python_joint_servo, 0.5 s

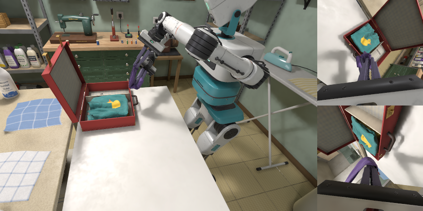R joints 72 70 -93 122 89 -7 120, 486 -97 163, 52 78 -34, -73 20 -65, 4. L joints 116 4 -92 92 -95 81 150, 490 -87 286, 51 -12 -85, 73 -48 50, 7. Torso joints 344. Base. Camera 618 729 681, -24 -74 -63, -96 26 7
right.servo_j([1.255, 1.217, -1.629, 2.134, 1.556, -0.117, 2.090])
right.gripper.move(0.004)
left.servo_j([2.026, 0.067, -1.607, 1.614, -1.651, 1.415, 2.620])
left.gripper.move(0.007)
torso.move(0.344)
base.move(0.000, 0.000, 0.000)

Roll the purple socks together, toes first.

right.servo_j([1.288, 1.217, -1.665, 2.134, 1.593, -0.106, 2.611])
right.gripper.move(0.000)
left.servo_j([1.990, 0.103, -1.599, 1.631, -1.654, 1.369, 2.598])
left.gripper.move(0.008)
